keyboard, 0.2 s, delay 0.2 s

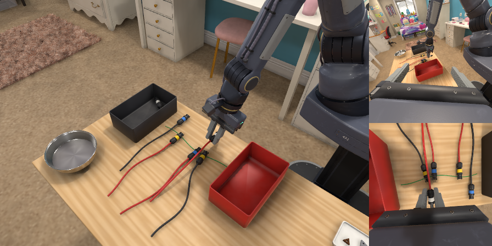R 79 602 515, -26 96 -7, -71 -14 69, 16. L 335 377 204, -53 31 79, 85 26 47, 110. Camera 657, -1 72 69, 100 1 0

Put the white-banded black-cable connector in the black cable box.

R> d2 f9 x8
